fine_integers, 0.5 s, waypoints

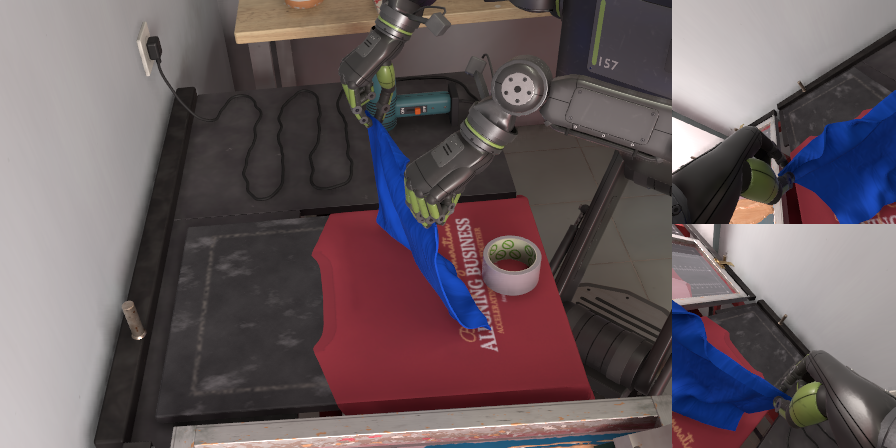R 410 -283 244, -1 8 -100, 90 -43 -5, 0, tips 16 39 123, 16 56 124, 7 45 63, -10 43 56, -22 42 51. L 543 -56 245, 0 1 -100, -84 55 0, 0, tips 16 -39 123, 16 -56 124, 6 -45 63, -10 -43 56, -22 -42 51. Camera 1164 428 946, -50 -55 -66, -68 72 -8
40967,-28329,24382,-25954,-16379,-446,0,1587,3902,12305,1646,5624,12438,684,4453,6251,-1045,4275,5592,-2175,4162,5100,54263,-5611,24488,-14915,27577,43,0,1579,-3941,12270,1637,-5642,12401,648,-4481,6274,-989,-4321,5625,-2211,-4200,5102

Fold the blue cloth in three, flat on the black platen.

45131,-31270,19382,-26222,-16450,-730,0,1688,4955,11907,1811,4558,12042,677,4459,6344,-1069,4309,5575,-2134,4176,5146,58424,-8551,19488,-14842,27553,-377,30,1619,-4845,11958,1802,-4635,12023,639,-4483,6333,-1015,-4253,5624,-2149,-4122,5157
